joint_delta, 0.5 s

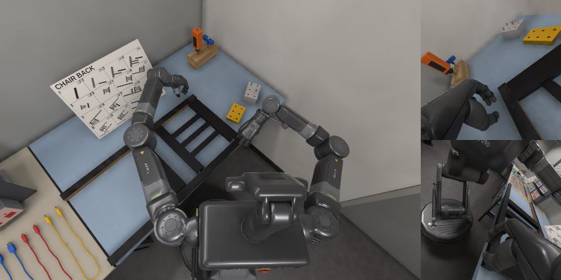R joints 86 33 -75 90 116 -90 -77, 438 -86 62, -1 1 -100, -69 72 1, 20, tips 15 29 124, 23 64 125, 6 64 125, -10 40 66, -21 39 60. L joints 93 28 -79 39 104 -62 -41, 716 243 62, 0 0 -100, -71 71 0, 19, tips 16 -30 124, 24 -64 126, 7 -64 125, -10 -40 66, -22 -39 60. Torso joints 199. Base. Camera 35 155 930, 42 -7 -90, -1 -100 7

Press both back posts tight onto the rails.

R501499499501499501502501t500500500i500500500m500500501r500500500l500500500 L501494500496496503502501t500500500i500500500m500500499r500500500l500500500 B500500500
